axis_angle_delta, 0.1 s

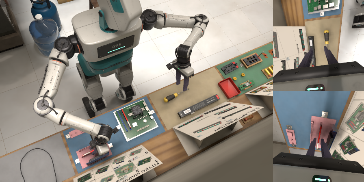R 513 -310 51, -1 -31 -95, 100 -1 0, 21. L 422 297 178, 34 5 -94, -94 -9 -34, 50. Base. Camera 770 -302 1335, -34 27 -90, 46 89 9

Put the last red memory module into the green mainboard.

right position: 0.0 0.0 -1.5; rotation: 0.00 -0.72 0.69 0.1
left position: 0.0 0.0 0.0
base: 0.0 0.0 0.0
